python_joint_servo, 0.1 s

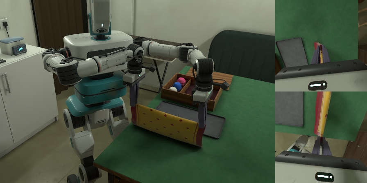R joints 100 5 -83 102 102 -95 67, 331 50 162, 0 0 -100, 52 -86 0, 9. L joints 97 25 -85 58 -95 97 -116, 619 220 163, 10 6 -99, 51 -86 0, 9. Torso joints 289. Base. Camera 1216 -467 766, -76 46 -47, 51 86 3
right.servo_j([1.748, 0.087, -1.455, 1.782, 1.774, -1.660, 1.172])
right.gripper.move(0.009)
left.servo_j([1.689, 0.432, -1.487, 1.019, -1.656, 1.695, -2.024])
left.gripper.move(0.009)
torso.move(0.289)
base.move(0.000, 0.000, 0.000)

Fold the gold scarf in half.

right.servo_j([1.701, 0.186, -1.491, 1.830, 1.724, -1.642, 1.112])
right.gripper.move(0.007)
left.servo_j([1.654, 0.319, -1.501, 0.893, -1.677, 1.644, -2.034])
left.gripper.move(0.007)
